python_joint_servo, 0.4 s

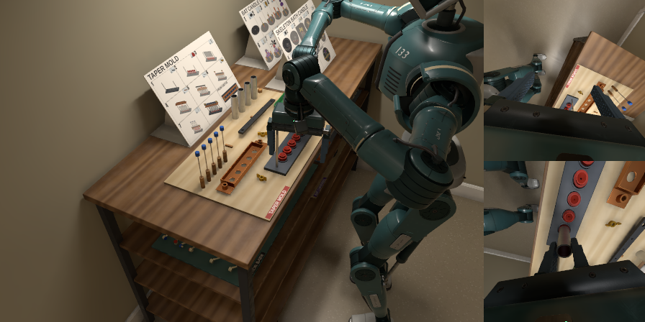R joints 94 34 -105 115 -92 77 -25, 386 -103 981, 0 1 -100, 97 26 0, 26. L joints 116 78 -93 118 -75 107 -51, 350 349 1158, 0 0 -100, 100 -7 0, 110. Torso joints 466. Base. Camera 281 1065 1742, 21 -73 -65, -97 -23 -5
right.servo_j([1.649, 0.602, -1.834, 2.004, -1.604, 1.339, -0.436])
right.gripper.move(0.026)
left.servo_j([2.016, 1.363, -1.627, 2.067, -1.302, 1.859, -0.898])
left.gripper.move(0.110)
torso.move(0.466)
base.move(0.000, 0.000, 0.000)

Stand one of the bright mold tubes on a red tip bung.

right.servo_j([1.650, 0.604, -1.834, 2.009, -1.607, 1.337, -0.432])
right.gripper.move(0.041)
